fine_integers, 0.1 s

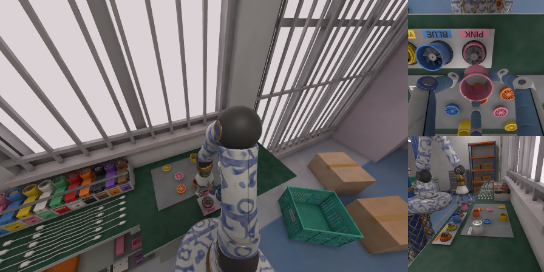R 374 -49 852, 1 0 -100, 50 86 0, 50, tips 0 -32 146, 29 17 146, -29 17 146. Base. Camera 18 116 1549, 70 -32 -63, -42 -91 0
37427,-4944,85167,8160,30254,34,4960,0,-3198,14609,2861,1696,14602,-2867,1667,14618,0,0,0

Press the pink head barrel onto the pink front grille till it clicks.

34252,-5366,84948,8189,30349,-7,3493,0,-1731,14083,978,545,13863,-991,553,13879,13,5,4
